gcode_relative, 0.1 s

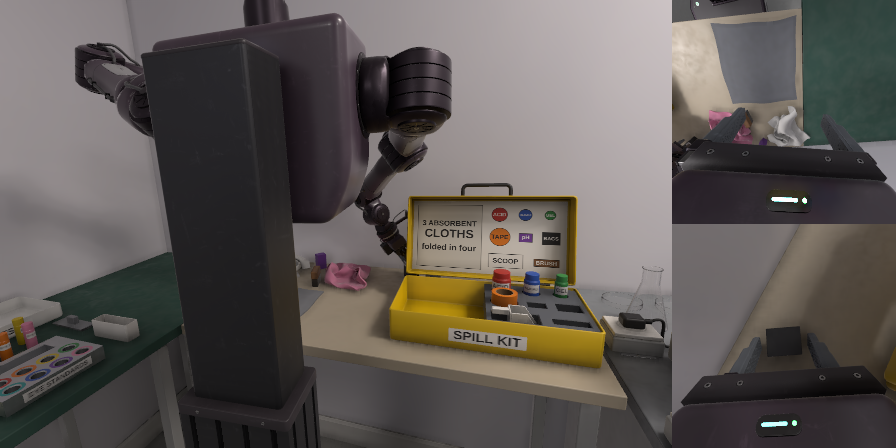R 632 -167 49, 24 -47 -85, -89 -45 0, 66. L 419 312 311, 0 0 -100, 26 97 0, 110. Base. Camera -508 -256 450, 94 27 -22, 27 -96 -5

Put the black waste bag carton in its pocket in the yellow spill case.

T1 G91 G1 X0.0 Y0.0 Z0.0 A0.0 B0.0 C0.0 S58.2
